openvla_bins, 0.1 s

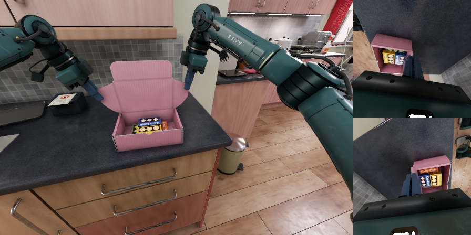R 39 -121 512, -21 74 64, 12 67 -73, 2. L -271 -75 476, 34 63 69, -24 -65 72, 2. Base. Camera 356, 0 -84 -55

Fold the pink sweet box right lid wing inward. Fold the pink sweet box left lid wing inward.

128 130 125 128 140 138 1 128 131 126 129 116 119 0 128 128 128
